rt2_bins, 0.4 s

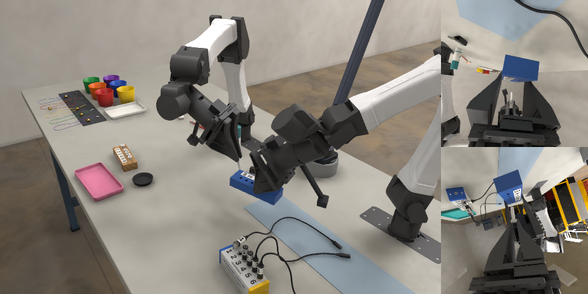R 332 -6 165, -35 77 -53, -93 -32 15, 11. L 298 54 99, 24 -74 -63, 95 32 -2, 43. Camera 800 547 601, -53 -69 -49, -80 61 0

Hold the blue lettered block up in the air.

0 129 129 126 128 129 128 253 128 128 128 128 128 128 141
